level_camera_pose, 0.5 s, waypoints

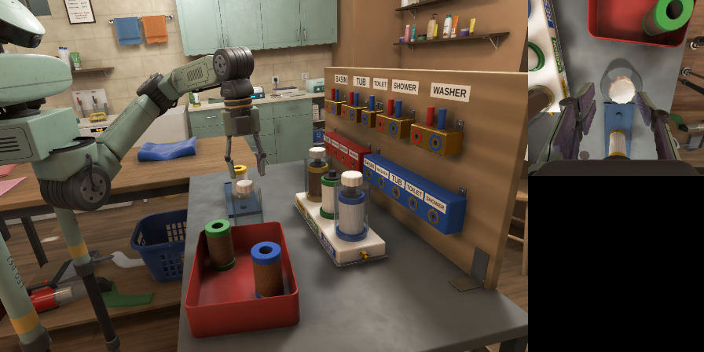R -65 254 732, 1 100 0, -98 1 -18, 58. Base. Camera 435, -3 35 94, 100 9 0
R484563433501600500402501482058 B500500500

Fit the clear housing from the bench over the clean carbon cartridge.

R482566433500600500401500483058
